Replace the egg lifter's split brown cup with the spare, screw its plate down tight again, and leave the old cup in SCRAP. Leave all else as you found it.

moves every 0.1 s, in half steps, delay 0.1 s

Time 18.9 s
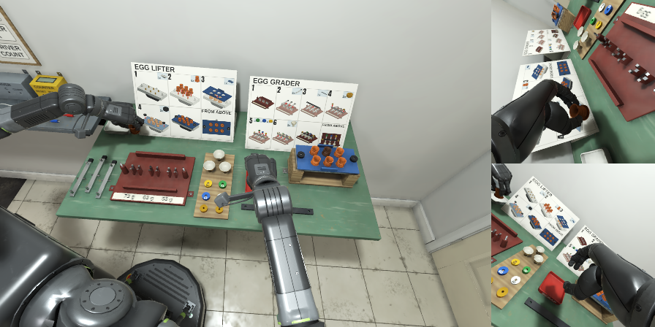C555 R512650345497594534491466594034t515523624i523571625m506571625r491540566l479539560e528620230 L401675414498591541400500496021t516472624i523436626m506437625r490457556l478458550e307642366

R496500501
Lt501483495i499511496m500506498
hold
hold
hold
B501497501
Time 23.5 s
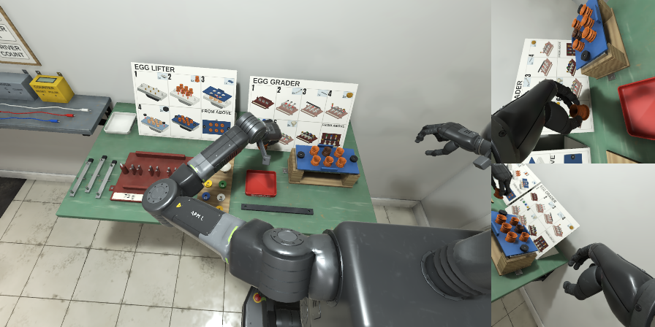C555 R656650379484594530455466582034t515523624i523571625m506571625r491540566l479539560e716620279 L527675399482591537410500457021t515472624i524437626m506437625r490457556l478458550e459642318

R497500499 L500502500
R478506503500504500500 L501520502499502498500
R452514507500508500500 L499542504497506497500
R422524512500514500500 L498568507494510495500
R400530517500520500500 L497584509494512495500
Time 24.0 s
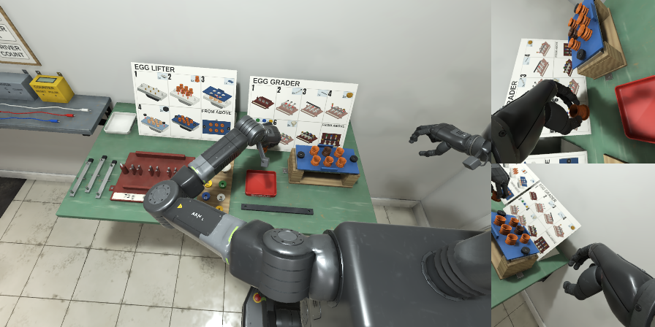C555 R650652380485594530458466584034t515523624i523571625m506571625r491540566l479539560e716623283 L527681399484592536409500460021t515472624i524437626m506437625r490457556l478458550e460643318

R386534519500524500500 L499586509494510495500
R385532520502524499500 L499570509496508495500
R390530516502522499500 L499550504499506496500
R402528514502520499500 L500536500
R425520509502516499500 L499526498500502500500
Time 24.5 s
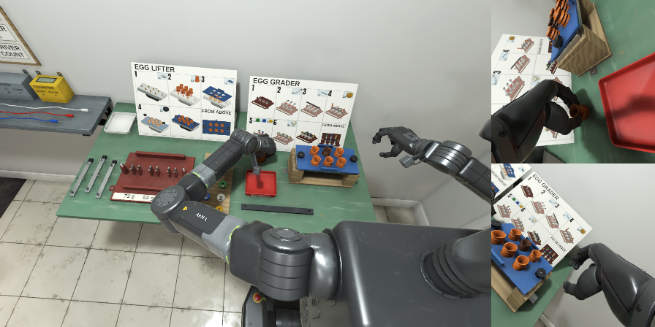C555 R622661385491594532475466591034t515523624i523571625m506571625r491540566l479539560e701645307 L527699402490594534406502467021t515472624i524437626m506437625r490457556l478458550e463649317

R451514505502510499500 L499520498
R477506501 L501512497
R494502500500502500500
hold
hold
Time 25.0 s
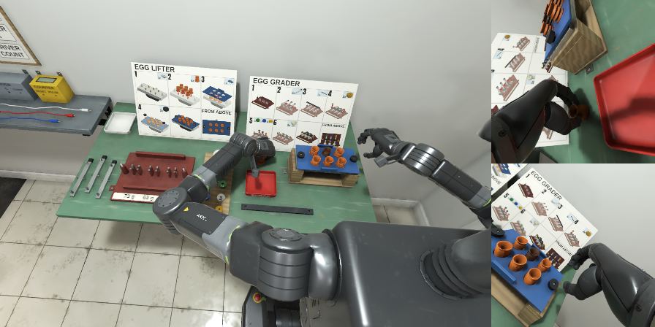C555 R613663386493594534481466592034t515523624i523571625m506571625r491540566l479539560e690653316 L527702402491594534406502467020t514472624i524437625m506437625r490457556l478458550e463651317

hold
hold
hold
R503498497
hold
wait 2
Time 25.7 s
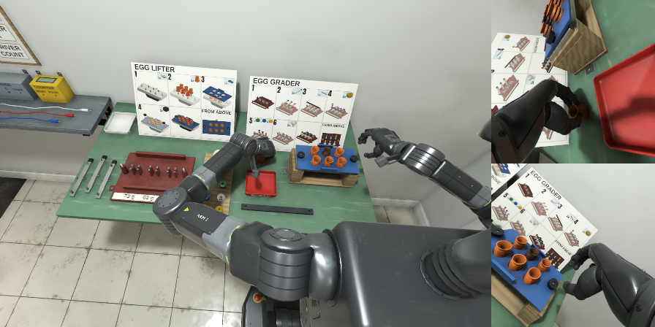C555 R614663386493594534481466592034t515523624i523571625m506571625r491540566l479539560e690653316 L527702402491594534406502467021t514472624i524437625m506437625r490457556l478458550e463651317

Lt501491498i498505499m500503499
Lt501500500i500501500m500501500
Lt500501500i500499500m500499500
Lt500501500i500498500m500498500
Lt500501500i500497500m500497500
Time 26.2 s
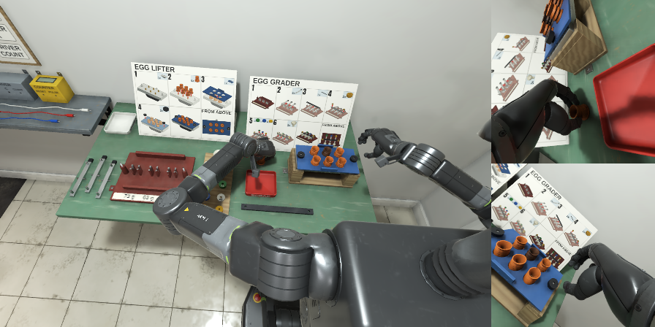C555 R614663386493594534481466592034t515523624i523571625m506571625r491540566l479539560e690653316 L527703402491594534406502467024t514475624i524436626m506436626r490457556l478458550e463651317

Lt500502500i500497500m500497500
Lt501508500i500490500m500491500r500502504l500502503
Lt501507500i500492500r500501503l500501503
Lt501504500r500502507l501502506
Lr500500504l501501503
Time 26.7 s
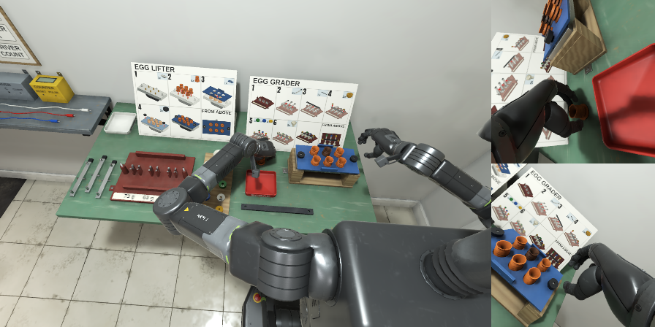C555 R614663386493594534481466592034t515523624i523571625m506571625r491540566l479539560e690653316 L527703401490594534406502467041t515481624i524426626m506426626r490458560l478459554e463651317

Lr500500504
Li499500500r500500502l500500502
L500484500r500500502
L500460500r500500502
L503438497499498498500l500500502
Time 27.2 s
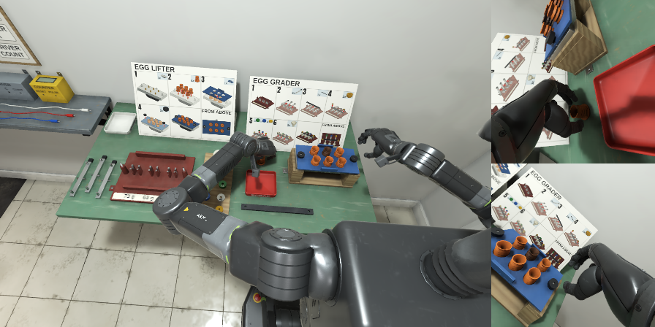C555 R614663386493594534481466592034t515523624i523571625m506571625r491540566l479539560e690653316 L527700402490594534406502467041t515481624i523426626m506425626r490459564l478460558e463650317

L508428493496498495500r500501501
L520414490493496485500r500501501
L533398485490494476500l501501501
L552396477486494469500
L574404468484494463500
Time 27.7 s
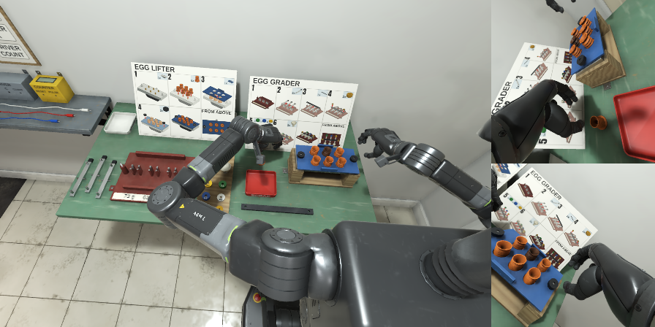C555 R614663386493594534481466592034t515523624i523571625m506571625r491540566l479539560e690653316 L532680399501596529408512463041t515481624i523426626m506425626r490460566l479461560e461646319

L587424464484492463500
L591444463485492467500e516508516
L582462468490494474500
L563474474491496480500
L537486484494498487500
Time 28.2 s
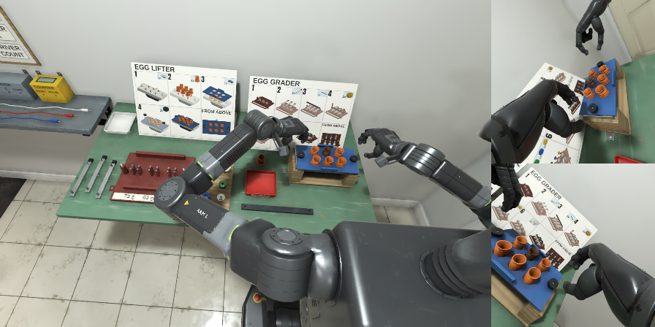C555 R614664386493594534481466592034t515523624i523571625m506571625r491540566l479539560e690653316 L554665391526595518416532456041t515481624i523426626m506425626r490460566l479461560e464646323

L517492493498500494500
hold
hold
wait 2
R498502501492516500500t500502500e479500521 L502502499500524508500t500499500i500501500m500501500
R495506504482534502500t500508499i500497499m500497499r499501499l500500498 L507506502501550516500t501489498i500507498m500506498r500500499l500500499
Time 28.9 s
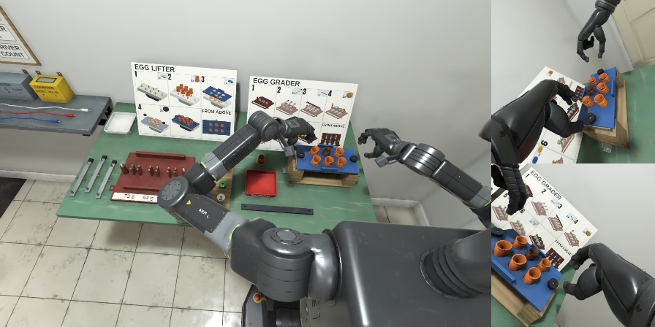C555 R614663386493594534481466592034t515523624i523571625m506571625r491540566l479539560e690653316 L557663389530594516418534455041t515481624i523426626m506425626r490460566l479461560e466648324

R492510507476546503500t500502500i500499500m500499500r499500500l500500499 L510506505502566520500t500498500i500503500m500503500r500500501l500499500
R492512509474550504500t501508498i500496499m500496499r500500499l500500498 L510508505503572522500t500493499i500504499m500504499r500500499
R494512506473552502500t500496501i500501501m500501501r500500501l500500501 L511506503503576522500t501482495i499510498m500509497r500500498l500499498
R495510504473552502500 L513506502503576522500t500498500i500502500m500502500r500500499l500501500
R494512502474554504500e437490547 L513506500503574524500t500506502i501497501m500498501r500500501l500501500
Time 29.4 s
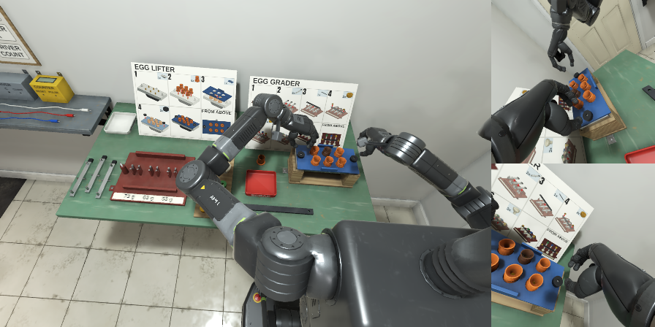C555 R612667387500599516518485597024t516529623i523568625m506569624r490540565l478539558e675655328 L559666390519598504402519506024t515471623i523433624m506432624r490460565l479460559e478644337

R492512502478554503500e473436555 L511508501503574524500t499512503
R496510501486554502500e500390559 L508510500503574522500
R503508501494558502500t500499500e503368556 L508508500502576518500
R504510499498560501500e489384545 L508510498501576510500e577462537
R502508499500562500500e472402538 L506508498501578504500e567450531
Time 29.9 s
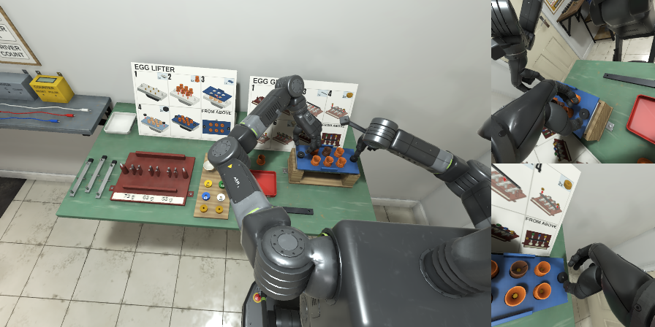C555 R611670388500600500561500579032t515524624i523570626m506571625r490540566l478539560e668638341 L561669391502600500425502566032t515477624i524430625m506430625r490460566l478461559e499636351

R499508498500562500500e463424528 L501510497503578501500e556442526
R499508498500562500500e459438523 L499512498500578500500e559442521
R499508498501560502500e458452520 L499510498500578500500e562446518
R499510498501558502500e459462515 L501510497500578500500e561454512
R499510498500558500500e458472513 L501510497500578500500e557460509
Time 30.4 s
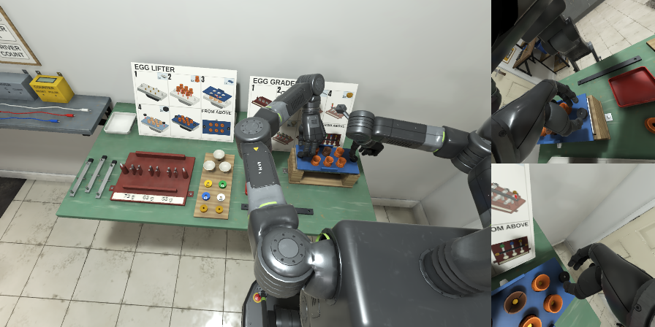C555 R611673388500600500593500536032t515523624i523570626m506571625r490540566l478539560e660619348 L561672391500600500484500599032t515477624i524430625m506430625r490460566l478461559e514623357

R499510498500556500500e461480510 L501512497500576500500e550464505
R499512498500546500500e469486508 L499512498500570500500e539472503
R499512498500532500500e477486505 L499514498500562500500e530484501
R499516496500520500500e484490503 L501520496500542500500
R499518498500512500500e490498501 L501522497500522500500
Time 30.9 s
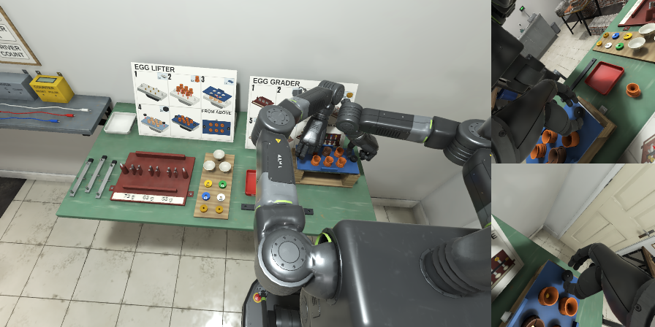C555 R611677388500600500600500493032t515523624i523570626m506571625r490540566l478539560e651613351 L561676391500600500546500589032t515477624i524430625m506430625r490460566l478461559e524615358

R499512498500506500500 L501516497500510500500
R499504498 L499506498
hold
hold
hold
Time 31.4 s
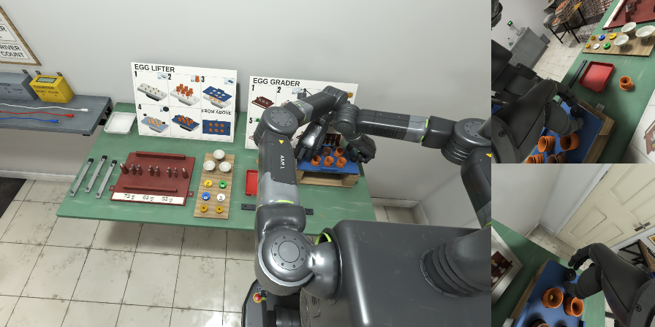C555 R611679388500600500599500488032t515523624i523570626m506571625r490540566l478539560e650613351 L561679391500600500555500583032t515477624i524430625m506430625r490460566l478461559e526616358

hold
R499498498500498500500t500503500i500497500m500497500 L499498496502496499500t500497500i500503500m500502500
R501500496501496502500t500505500i500494500m500495500e502486499 L499500496502494499500t500495500i500505500m500504500
R501500496501496502500t500505500m500495500e498480501 Lm500504500
R501498497500494500500t500505500i500495500m500495500e496484501 L499498498500496500500t500496500i500505500m500504500
R499498498500492500500t500505499i500498499m500498499e498494501 L501498497500492500500t500501500i499500500m500499500
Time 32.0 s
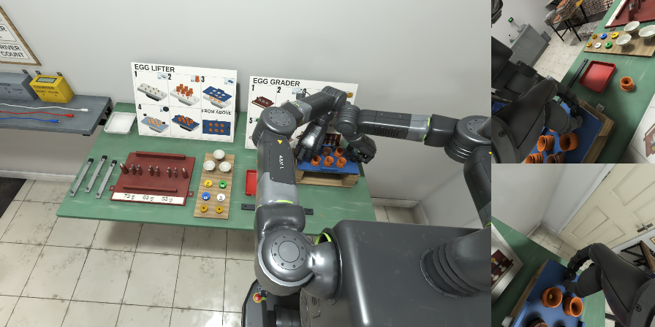C555 R611680388500600500600500491023t515527625i523565626m506565625r490540566l478539560e650610351 L561679391500600500552500585023t515473624i524435625m506434625r490460566l478461559e525616358

R499498498500484500500t501515495i499493497m500494497r500500498l501500498e504492499 L501498497500482500500t501488497i499505498m500505498r500500499
R501498497500446500500t502523492i499489496m499491496r500500497 L501498497502446499500t503473490i498512496m499512495r500500497l501499498
R501498497502406499500i499490497l501500497 L499500496502406499500t503470488i498515495m499514494l501499497e460516500
R501496497502382499500t502523492i499489497m499490496r500500497 L499498496500382500500t503475491i498513496m499512496r500500497
R501496497502378499500t502527490i498488496m500489495r500500497l501500497 L499498496499378498500t504472489i497515495m500514495r500500497l501500498e411512490
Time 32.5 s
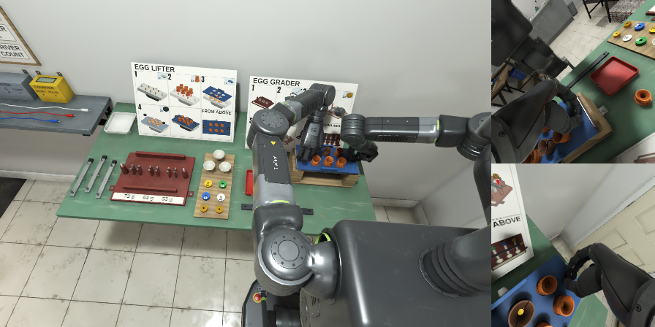C555 R611680388499600500593500536019t516530624i524563625m506564624r490540563l479539557e654607350 L561680391500600501508499600018t514470623i524437625m506435624r490460563l479460557e521618358

R501496497500376500500t502529488i498486495m500488494 L501498496501376497500t504470487m500514494r500500497l501500498
R501496497500374500500r500500497l500500498 L499498498501374497500r500500497l500500498e380504473
R501496497502376499500t502527489i498487495m500489495l500500498 L499498498501376497500t504473490i498514496m500512495r500500497l500500498
R502496499502376499500t501524491i498488496m500489496r500501497l500500498e589488445 L501498497501376497500t503476491i498513495m500511495l500500498e385490454
R502496499503386501500t501523491i498489496l500501498 L501498497501386497500t503479493i498512496m500510496r500499497l500499498
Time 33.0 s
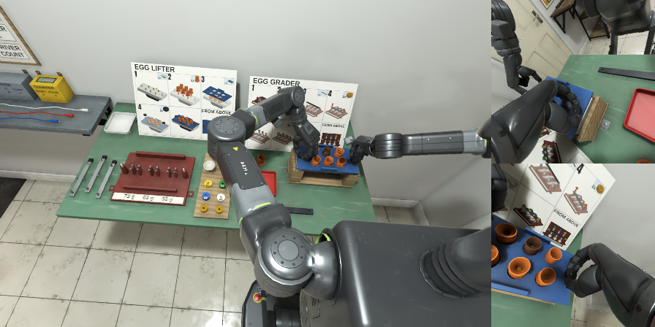C555 R611680387500600499511501599019t516530624i524563625m506564624r490540559l479539554e676601340 L561679391499600501415499553018t514469624i524437625m506436624r490460559l479460554e494620353

R502496499501398502500t501522492m499490496r500501498e548480460 L500498500501398497500t503482494i498509497m500508497l500499498
R502496499501410502500t501520493i498490497m499490496r500501498l500501499 L502498499501410497500t503484495i498508497m500507497e446460469
R500496500501428502500t501519493i498490497l500501499 L499498498501430497500t502485496i498507498m500506498r500499499l500499499
R500496500501444502500r500501499 L499498498500444500500t501484495i498508497m500507497
R501496502503452501500m500491496r499502499l500501499e501494497 L500498500500450500500r499498499e494456494
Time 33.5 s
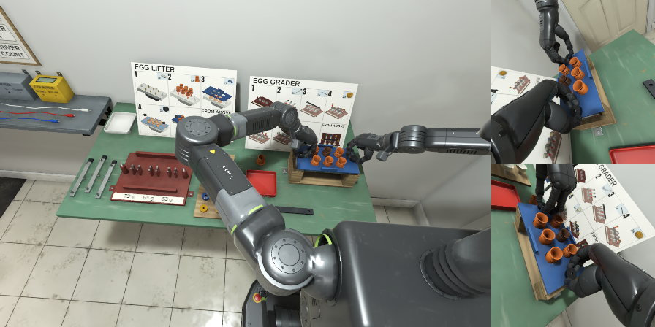C555 R611680387500600499437501578019t515530624i524563625m506565625r490541556l478541551e687596332 L561679391500600501402500478019t515470624i524437625m506435625r490459557l478459551e477612344

R501496502502452499500t502521493m500490496e513524496 L500498500500450500500
R501496502502448499500 L499498498500448500500t502482494i498509497m500508497
R500496500500446500500 L499498498500446500500t502484495m500507497e511458501
R499496498500444500500 L499498498500444500500m500508497
R499496498500442500500 L499498498500442500500t502483494
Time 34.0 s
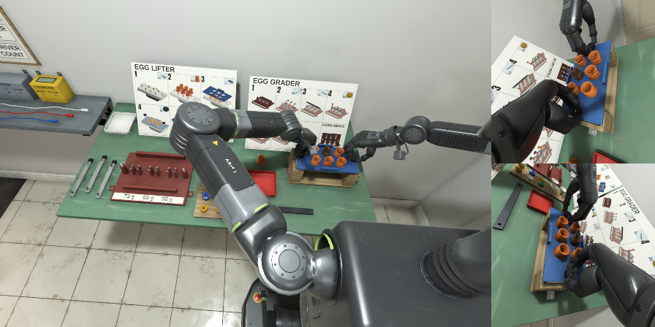C555 R612680387500600500408500539019t516530624i524564625m506564624r490543556l478542551e689605332 L561679391500600500425500434019t515470624i523437625m506435624r490457556l478459551e478600343

R499496498500436500500 L499498498502436499500
R499496498502422499500e467540529 L499498498502420499500
R499496498502406499500 L500496500502404499500t502481494i499511497m500509497
R497496499500392500500e424526551 L500496500501392497500t502477492i498513496m500511496e563516539
R497496497500382500500 L498496501501384497500t503474490i498514495m500513495
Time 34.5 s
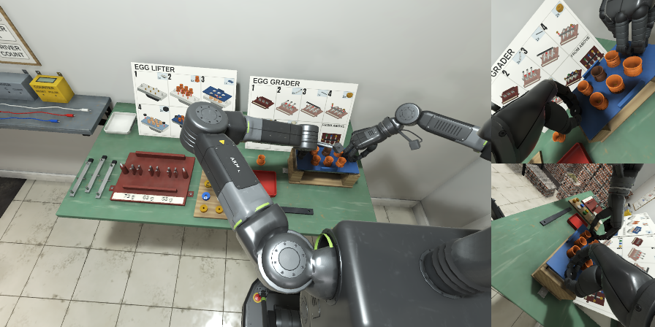C555 R612680388500600500405500468019t516530624i524564625m506564625r490543556l478542551e679616339 L561679391500600500488500401019t515470624i524437625m506435625r490457556l478459551e485605348

R497496497502376499500e388512558 L498496501500378500500t503473490e599514547
R499496496501376497500t500520493 L499496498500374500500t504475491i498513496m499512495
R499496496501376496500e383494541 L499496498500376500500t504476491i498511496m499511495e599526529
R499496496501374496500 L499498496500374500500t504477492i498510497m500510496e604504524
R499496496501374497500e410484520 L499498496498376501500t504479493m500509497e597486516
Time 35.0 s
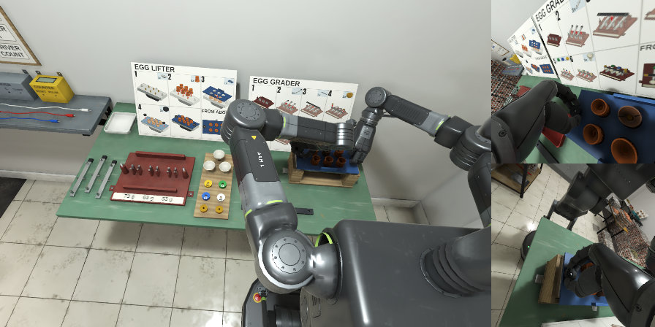C555 R611680388499600500474500404019t515530624i524563625m506564625r490543556l478542551e658617349 L561679391501600501575500434018t514470624i524438625m505436624r490457556l478459551e504609356

R499496496501376497500 L499496496498376501500t504480494i498509497e585494509
R499496498501410496500 L499496496500410500500t503481494m500508497
R499496498503456495500 L499498496500458500500t503483495
Lt503484495i498508497m500507497
Lt502490497i498505498m500505498
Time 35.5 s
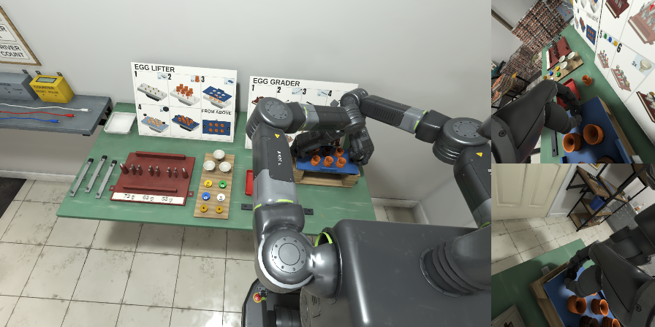C555 R611680387500600500545500411019t515530624i524563625m506564624r490543556l478542551e644614352 L561679391500600501600500502019t515470624i524438625m506436625r490457556l478459551e521609358

Lt502489497
R501496497500502500500t500513496i499494498m500494498 Lt501492498i499504499m500503499
Rt500503500i500499500m500499500 L499496496500502500500t500498500i500502500m500501500
R501496497500504500500t500499500i500501500m500501500 L499496496500504500500t499500500i501500500m500499500
R499496498502508499500t500499500i500502500m500501500 L499496498500508500500t499501500i500499500m500499500
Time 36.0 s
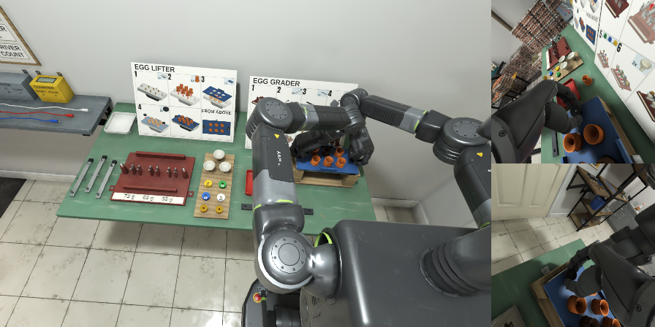C555 R611680387500600500545500410021t515528624i524564625m506565625r490543556l478542551e644614352 L561679391500600500600500501021t516472624i524436625m506435625r490457556l478459551e520609358

R499496498500524500500t500499500i500502500m500502500 L501496497500522500500t500501500i500498500m500498500
R499492498500564500500t500498500i500502500m500502500 L501494497500562500500t500502500i500498500m500497500
R501490497501602502500i500502500m500502500e546508492 L499490498500602500500t500503500i500498500e453456490
R501490497501620502500e571506486 L499488498500620500500e434448485
R501488497501622502500e590504478 L499488498500622500500t500501500e422456478
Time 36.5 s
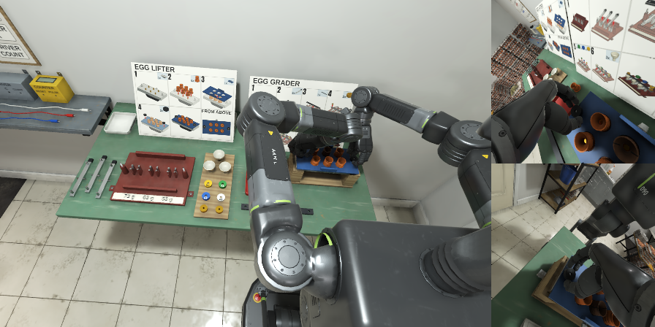C555 R611678388500600501484501401027t515526624i524567625m506568625r490543556l478542551e653615350 L561678391500600500582500442028t515475624i524433625m506431625r490457556l478459551e512602357

R501492497499624503500t500499500r500499501l500500501e605504467 L499490498500624500500i500498500r500500503l500501501e410470474
R501494497501624502500i500501500r500498504l500499504e612498456 L499494498500624500500r500501504l501502505e401478466
R499496498501624502500l500499503 L499496498500624500500i499498500r500502507l500501504
R499496496501622502500i500501500r500498504l501498505e603486442 L499498496500620500500r500501504l500501503e403494457
R499496496501610504500i500501500r500499505l501500503 L499498496500608500500m500499500r500499503l500500502
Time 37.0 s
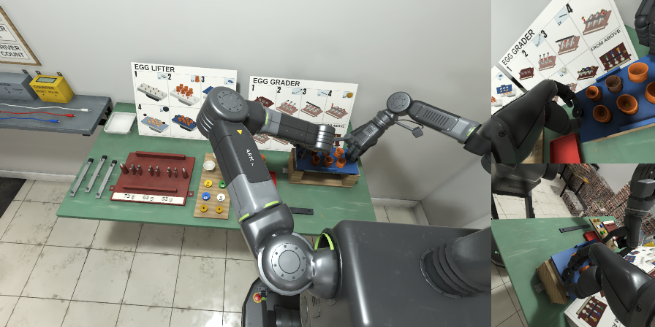C555 R612677388501600500409501459029t515525624i524568625m506569625r490541559l478541554e675615342 L561677391499600500496500400029t515475624i524431625m506431625r490459562l478460555e492597350

R499496496501600504500m500501500l500500503e563464453 L497498499499600498500r500500502e452482469
R499496496501584504500r500500504l500500502 L498498501499584498500r500500502l501500502e481466479
R499496498501564502500 L499496503499564498500
R499498498501552502500r500500502l501500501 L500498500499550498500r500500502l500500502
R499498498500548500500l501500501e496448495 L501498502499546498500r500501501l500500502
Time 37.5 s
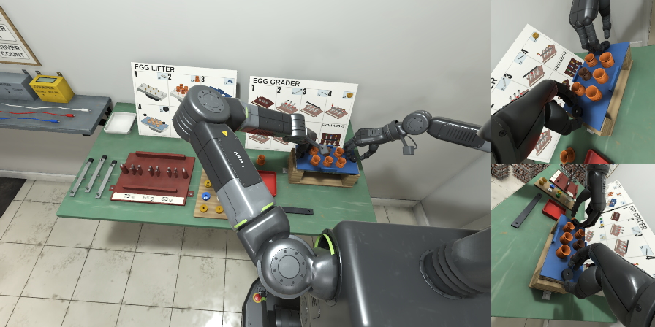C555 R612677388500600500405500532030t515525624i524569625m506569625r490540565l478540558e689607332 L561677390499600500429499429030t515475624i523431625m506430625r490459564l479460558e482591344

R499498496500546500500 L498498501500546500500r500501501e485528500
R497498497500546500500l500499501 L498496501500548500500
R496498495500548500500e487460500 L497498497500550500500
R498498494500550500500e501496497 L499498496501552497500
R501498496500552500500e512530498 L499498496499554498500
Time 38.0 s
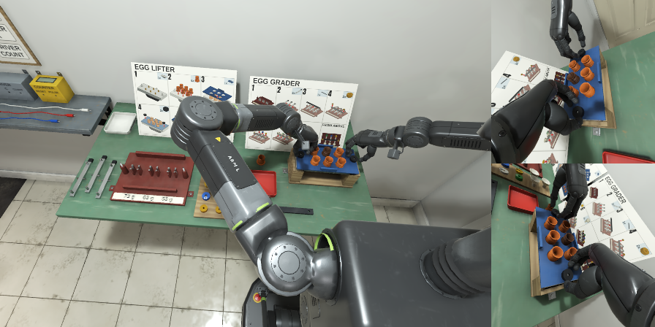C555 R611677387500600500430500571030t515525624i524569625m506570625r490540566l478539559e687594331 L561677391500600500405500468030t515475624i523431625m506430625r490460566l478461559e478601344

R502498499500554500500e511550503 L501496497500554500500
R500498500500566500500e505564509 L502498499501566502500
R500500500500588500500 L502500499501588502500
R500498500500608500500 L499500498500608500500e571542540
R498496501502618499500 L499498498500618500500
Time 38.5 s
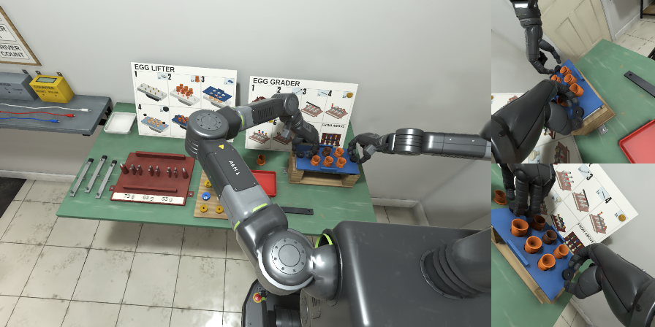C555 R612677387500600499490501599030t515525624i524569625m506570625r490540566l478539559e685606335 L561677391499600501406499535030t515475624i523431625m506430625r490460566l478461559e487613350

R497496499500622500500 L499498498500622500500e612516544
R499498496500626500500 L499498498500626500500
R501500497499624498500e399512551 L499498498501624502500
R499506496497626499500e396508543 L501504497501626504500e622500522
R499508496497626499500e394480536 L499506498501626504500
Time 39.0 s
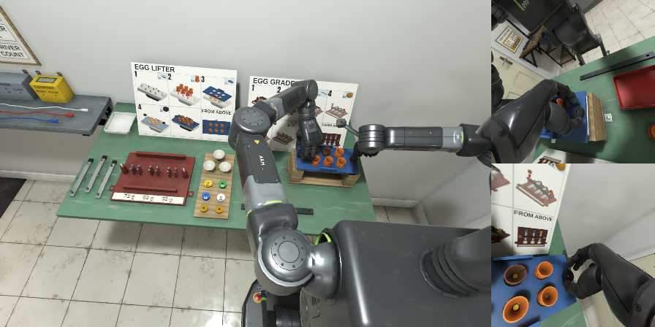C555 R612678388499600501576500565030t515525624i524569625m506570625r490540566l478539559e668609346 L561677391502600500475500597030t515475624i523431625m506430625r490460566l478461559e508616357

R499508496497626499500e400474527 L500506500501626504500
R499504498499606498500e426496517 L498506501501606504500
R497500497500562500500t501500500 L498502501503562503500t499500500
R499500496 L498500501503522503500
L499498498
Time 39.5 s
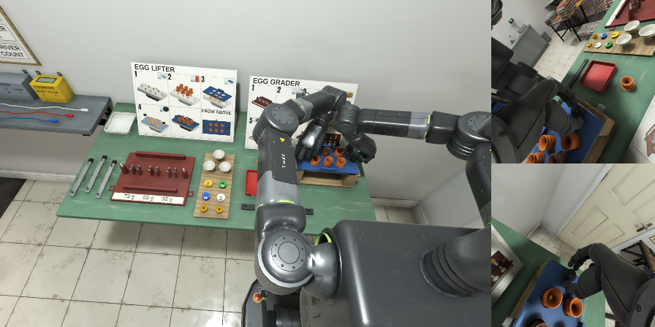C555 R611679387500600501599500487030t515524624i524569625m506570625r490540566l478539559e649608351 L561679391501600500555500584030t515475624i523431625m506430625r490460566l478461559e525614358

hold
Rt500501500i500499500m500498500 Lt500498500i500501500m500501500
Rt500505500i500496500m500495500 Lt500495500i500505500m500504500
R499498498500496500500 L497498499500496500500
Rt500499500i500496500m500495500 L499498498500494500500t500496500i500505500m500505500
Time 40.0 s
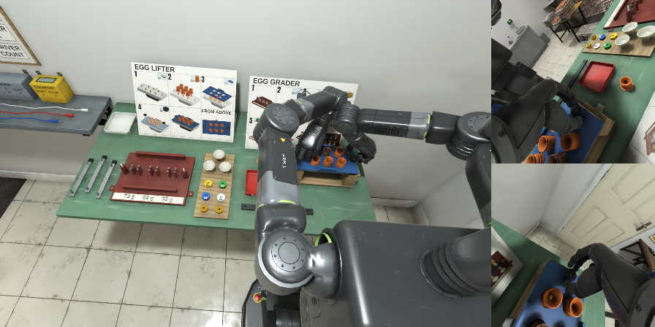C555 R611679387500600500599501488026t515526624i524567625m506566625r490540566l478539559e649608351 L561679391500600500554500584025t515473624i523433625m506433625r490460566l478461559e526613358

R501498497500494500500t500504499i500499500m500498499 L499498498500494500500t501496499i500502500m500501500
R501498497500494500500t502519494i499493498m500492496r500501498l501500498 L499498498500494500500t503481494i499508497m500507497r500500498l501500498
R499498498500488500500t502524492i499492497m500491496r500500497 L499498496500490500500t504468487i498515494m500513494r500500497
R500498500500454500500t502521494i499493498m500493497l501501497 L499498496502454499500i498515494l501500497
R502496499502412499500t502523492i498491497m499491496r500500497e538466488 L497498497502412499500i498516495r500500497e465512501
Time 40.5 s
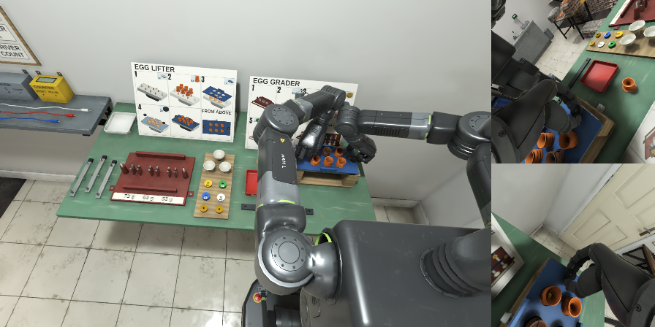C555 R611680387499600500600501497020t516529624i524564625m507563624r490540564l479539558e649607351 L561679391500600500547500589018t514470624i524436625m506437624r490460564l479461558e526614358

R501496497502386499500t502527490i498489496m499489495r500500497l501501498 L497498497502384499500t506471489i498515495r500500497l501500498
R501496497501378497500t502529489i498487496m499488495l500500498e571460473 L499498498500376500500t506473490i497514496l501500498e415508491
R501496497499374498500t502531487i498486495m500487494r500500497l500500498 L499498498499374498500t507476491i497512496m499510496r500500497l500500498
R501496497500374500500t502533486i498485495m500487494l500500498e592474458 L499498498499376498500t507480493i498510497m499508497l500500498e380500473
R501496497500374500500t502530488i498486495m500488495r500501497l500501498 L499498498501374497500t506483495i499509498m499506498r500499497l500500498
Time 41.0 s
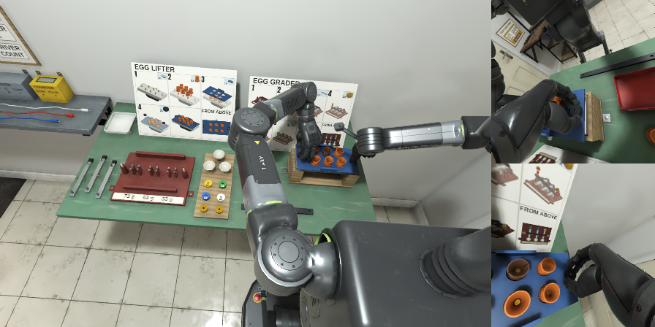C555 R611680387500600499547501588019t516530624i523564625m506563624r490540560l479540554e669598344 L561679391499600501441499581019t513470624i524436625m506437624r490460559l479460554e502616356

R501496497502376499500t501528489i498487495m500489495l500501498e592486446 L499498498502374499500t505484495l500499498e381484456
R501496497503384501500t501525490i498488496m500489496r500501498l500501498 L499498496501384497500t504485495i498509497m500505498r500499498l500499498
R501496497501394502500t500523491i499489496m500490496r500501498e552480458 L501498496501394497500t503486496i498509497m500504499r500499498e422466460
R501496497501408502500t500522492m499490496l500501499 L501498497501408497500r500499499l500499499
R499496498503430501500t500521493i499489497r500501499e498460488 L501498497501430497500t504482495i498510497m500506498r500499499
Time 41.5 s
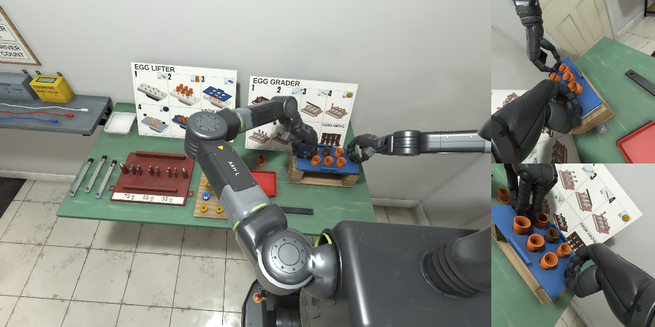C555 R611680387501600499460501592019t516530624i524565625m506564625r490541557l478541551e684595334 L561679391499600500400499504019t514470624i524436625m506437624r490459557l478459552e482612347

R499496498501448502500t500520493r500502499e492472496 L501498497501448497500t504481494r499498499e486460488
R500496500500458500500m500490496e480464502 L501498497500458500500t504486496i498507498m500503499
R501496502501460502500t499513496i498493498m501494497e490488503 L501498497500458500500
R501496502503460501500e518528496 L501498497502458499500i499508498
R500496500502458499500t500516495i499492498m500493498 L501498497502458499500t503483495i499509497m500504498
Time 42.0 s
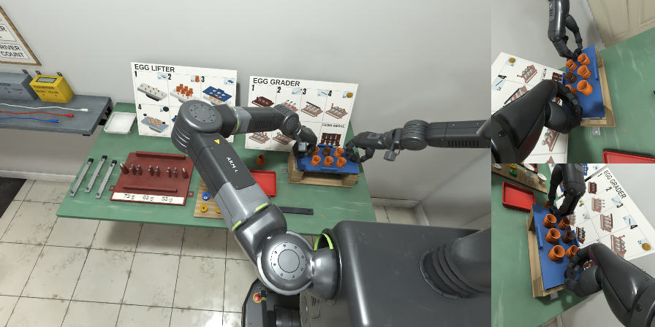C555 R611680387500600500425500566020t515529624i524564625m506564624r490543556l478542551e682588333 L561679391500600500408500461019t515471624i523436625m506437624r490457556l478459551e479601344

R501496497500456500500t501520493i499490497m500491497 L501498497500456500500t502486496i499508498m500503499e517462501
R501496497500452500500t500516495i499492498m500493498 L501498497498454501500t503484495i498509497m500504498e504494501
R501496497500452500500t500516495m500493497 L501498497500452500500t504481494i498510497m500505498e490530501
R499496498502450499500 L502498499502450499500t504479493i498511496m500507497e484548501
R499496498502448499500 L500498500502446499500t505478492i499512496e491556505
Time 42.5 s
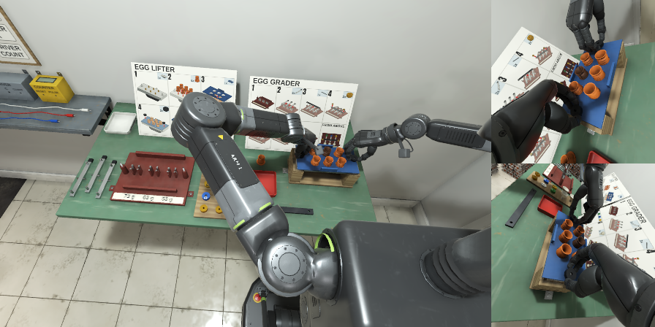C555 R611679388500600500404500527020t515530624i524564625m506564625r490543556l478542551e688605333 L561679391500600500433500426019t514470624i523436625m506437624r489457556l478459551e479598344

R499498498500430500500 L500498500500428500500
R499498498500410500500t500519494i499491497m500492497 L500496500500410500500t505477492
R499498498500394500500t500516495i499492497m500493497e428532550 L503496501502394499500
R499498498502382499500t500519494i499491497m500492497 L501496502502382499500
R497498499501378497500t501521493i498490497m500490496e388510558 L501496502502376499500e598518545
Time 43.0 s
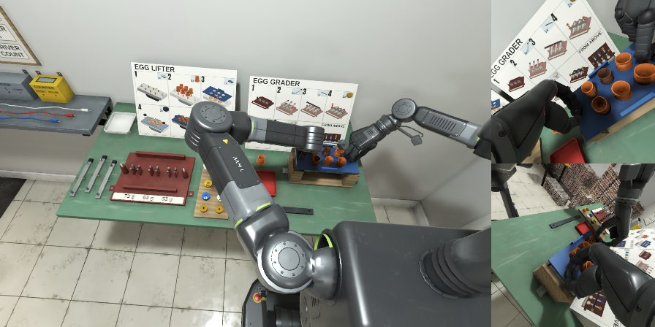C555 R612679388499600500408500460020t515529624i524564625m506564625r490543556l478542551e680614339 L561679391500600500495500400018t514470624i524436625m506437624r489457556l478459551e484605348

R497498497501374497500t501525491i498488496m500489495 L500496500500374500500
R497496497501374496500e381498542 L500496500501374502500t505479493m500506498e603528533
R497496497501376496500t502527490i498487496m500488495 L497496499499374503500e602510524
R497496497501376496500 L497496499499374503500i498510497e600490517
R499496498501374497500 L497496499500374500500t506480494e587488510
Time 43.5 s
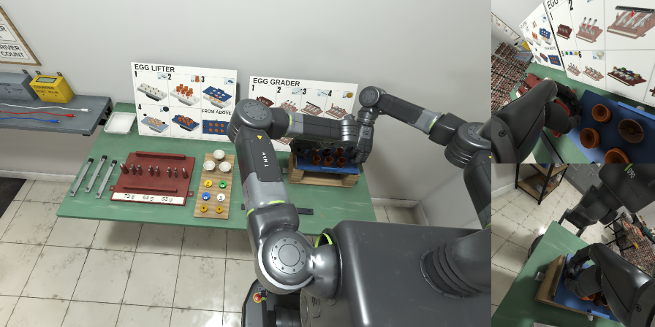C555 R611679387499600500493500400019t515530624i524564625m507563625r490543556l478542551e653616350 L561679391501600500586500450019t513470624i524437625m506437624r489457556l478459551e508610357

R499496498501404496500t501525491m499489496 L497496499500404500500m500506498e563494505
R499496498501452496500t501523492i498488496 L497496499498450501500t506481494
Rt501522493i498489497m499490497
Rt501521493i498490497m500491496 Lt506482494i498510497m500505498
Rt500516495i499492497m500493497
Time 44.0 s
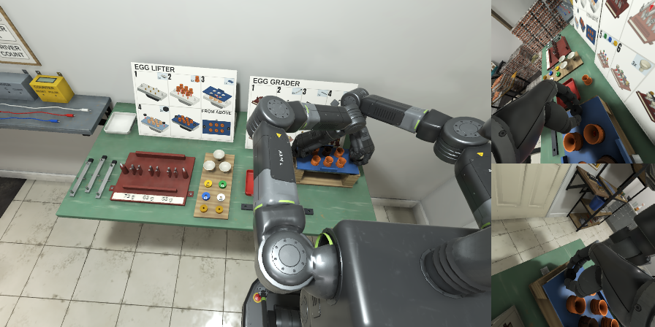C555 R611679387499600499545500411019t515529624i524564625m506563625r490543556l478542551e644613352 L562679391500600501600500501019t514470624i524436625m506437625r489457556l478459551e521608358

Rt500509498i499495499m500496499 Lt504488497i499507498m500504499
Rt500503500i500499500m500499500 L497496497500502500500t501496499i500502499m500501499
R500498500502504499500t500499500i500501500m499500500 L497496499500504500500t500501500i500499500m500499500
R500498500502506499500i500501500m500501500 L497496499498506501500t500501500i500499500m500498500
R499496498500518500500t500498500i500501500m500501500 L497496499498518501500t500501500i500498500m500498500
